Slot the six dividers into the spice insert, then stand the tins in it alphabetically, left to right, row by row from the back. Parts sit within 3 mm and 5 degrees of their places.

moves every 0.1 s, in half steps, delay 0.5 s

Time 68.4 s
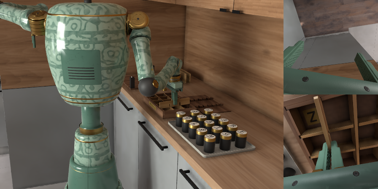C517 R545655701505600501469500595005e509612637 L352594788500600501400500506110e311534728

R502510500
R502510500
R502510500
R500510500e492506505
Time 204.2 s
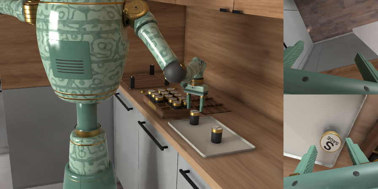C517 R567649661500600500425500566062e535584597 L368578769500600501402500521110e319527715

hold
R500498500500500500480
hold
R500500500
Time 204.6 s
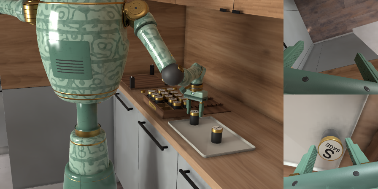C517 R567656661500600500429500570062e533587599 L368578769500600501402500521110e319527715

hold
hold
R500500500500500500493
hold
hold
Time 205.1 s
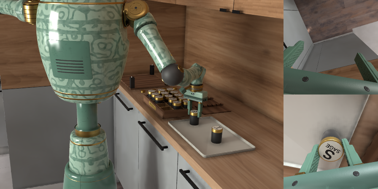C517 R567656661500600500429500570047e533587599 L368578769500600501402500521110e319527715

R500480500500500500504
R500456500
R500434500e517478485
R498422504
R487426515500496500500
R474436530500490500500
R456462553500486502500
R440484572500484502500e540500547
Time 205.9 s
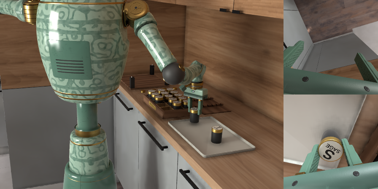C517 R567651661500600500429500570047e534586597 L368578769500600501402500521110e319527715

R434496579500484502500e535512561
R431502581500484500500e533518569
R432504579502484500500e526522576
R434502579502484502500e516526579
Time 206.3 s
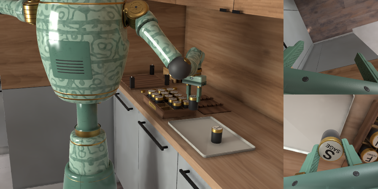C517 R564635664501600500426501567047e541579596 L368578769500600501402500521110e319527715

R434504579502484502500e503532587
R436504577502484500500e491536586
R447502562502490500500e487530569
R462500543502496502500e486520549
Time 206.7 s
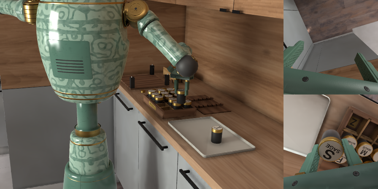C517 R549634681501600499418501558047e549581609 L368579769500600501402500521110e319527715

R480500521
R494500506
R500500500500500500500
hold
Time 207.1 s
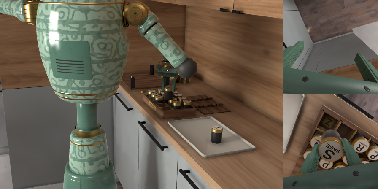C517 R534635697501600499412501547047e550587627 L368578769500600501402500521110e319527715

R500502500
R500518498
R500538496
R500552496
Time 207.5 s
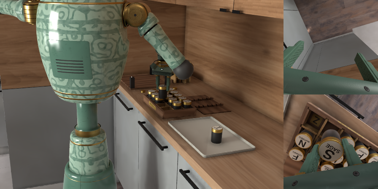C517 R529635703500600500411500546047e548590634 L368578769500600501402500521110e319527715

R500560498
R498558498e469522491
R500550500
R500536500
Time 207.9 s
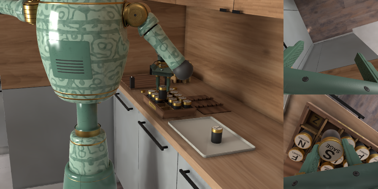C517 R529637703500600499411500546047e547591633 L368579770500600501402500521110e319527715

R500520498
R500508498
hold
hold
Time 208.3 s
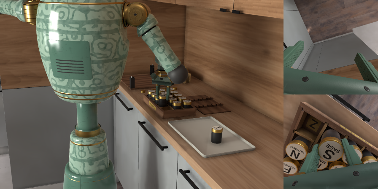C517 R529650703500600499411500546047e541596631 L368579769500600501402500521110e319527715

hold
R502500500
hold
hold
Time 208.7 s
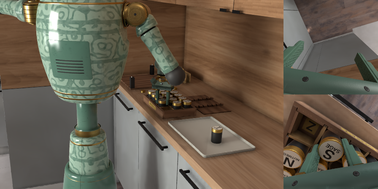C517 R529655703500600500411500546047e539597631 L368578769500600501402500521110e319527715

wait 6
R500500500500500500515
hold
hold
hold
R500488498
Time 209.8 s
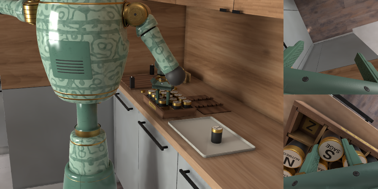C517 R529655703500600500411500546047e539597631 L368578769500600501402500521110e319527715

R498472498
R503452492
R510436481
R521434460498498500500
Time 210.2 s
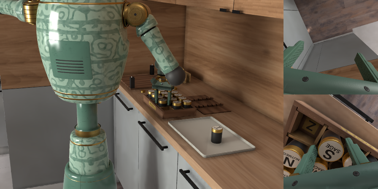C517 R529655703500600500411500546062e539597631 L368578769500600501402500521110e319527715

R535446437e539452441
R544460421500498500500e528448420
R547470413500496500500e517446411
R547478411498496500500e501450410
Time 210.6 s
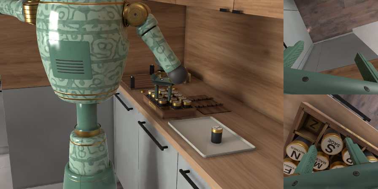C517 R530647702500600500411500546062e541595630 L368579769500600501402500521110e319527715

R549482410498496500500e481456410
R549488410498496500500e465466413
R549494408498496500500e452476420
R549500408498496500500e443482429
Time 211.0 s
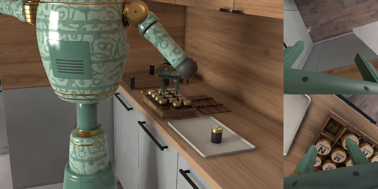C517 R538636687500600500410500544062e549585618 L368579769500600500402500521110e319527715

R551504408498496500500
R551508408e432500452
R551512408498498498500e422522468
R549516408498496498500e423534486
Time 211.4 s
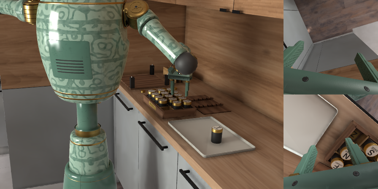C517 R549632668500600500409500542062e546576598 L368579769500600500402500521110e319527715

R549518408498496500500e439526491
R549522408e460510493
R549526410498498500500e474504494
R549528412498496498500
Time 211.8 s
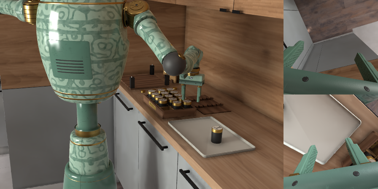C517 R561633648499600500408499539062e533573584 L368578769500600501402500521110e319527715

R547530413
R540528423500498498500
R531522442
R519514463
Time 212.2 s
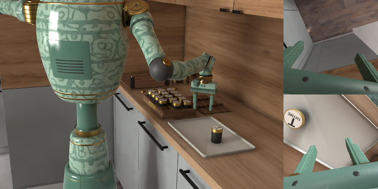C517 R573638629499600500407499537062e520578581 L368578769500600501402500521110e319527715

R507506485498500500500
R502500496
hold
hold
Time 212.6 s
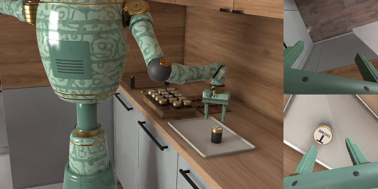C517 R582644612500600500406500535062e518579581 L368578769500600501402500521110e319527715

R500514500
R500528500
R500534500
R500534500e495522518
R500532498
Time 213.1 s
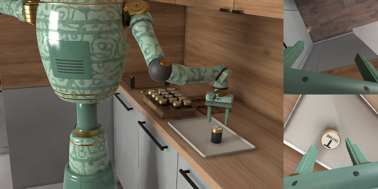C517 R584645609500600500406500535062e519579581 L368578769500600501402500521110e319527715

R500526500
R498514500
hold
R500500500
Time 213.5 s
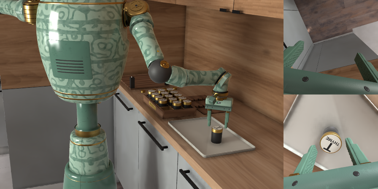C517 R584650609500600500406500535062e519581583 L368578769500600501402500521110e319527715

R500500500500500500480
hold
hold
hold
